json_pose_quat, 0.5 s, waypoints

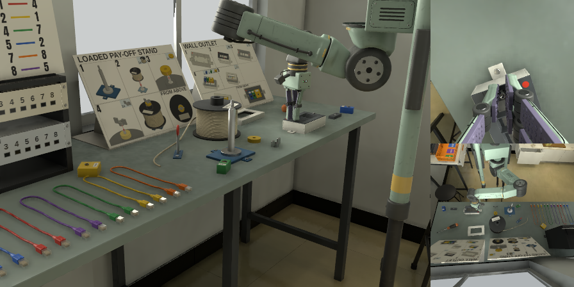R 466 -276 59, 0 0 -100, 80 -60 0, 8. Base. Camera 94 1282 464, 37 -88 -31, -92 -39 1
{"arm": {"position": [0.466, -0.276, 0.059], "rotation": [0.000, 0.894, 0.447, 0.001], "gripper": 0.008}, "base": [0.000, 0.000, 0.000]}

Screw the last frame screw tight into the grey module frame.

{"arm": {"position": [0.468, -0.280, 0.054], "rotation": [0.000, 1.000, 0.026, 0.000], "gripper": 0.000}}
